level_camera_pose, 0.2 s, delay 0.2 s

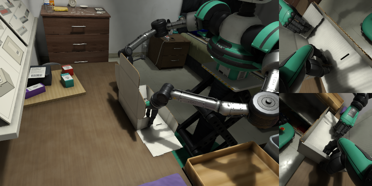R 27 599 874, 0 100 0, 43 0 -90, 30, tips 16 26 123, 21 71 125, 4 72 125, -13 69 121, -27 69 109. L 107 616 670, -5 97 -23, 41 -19 -89, 25, tips 16 -34 125, 20 -46 120, 4 -101 124, -13 -107 121, -28 -103 103. Base. Camera 1402, 6 56 83, 99 -11 0
R507650469500600500543500410030t500500500i500500500m500500500r500500500l500500500 L527654417495597477541481411025t500500500i500500500m500500500r500500500l500500500 B500500500

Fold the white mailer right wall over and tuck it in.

R506655470500600501542500409016t500504500i500495499m500497500r500498500l500498500 L527655418496597476540480411009t501481494i500511494m500496501l500498500
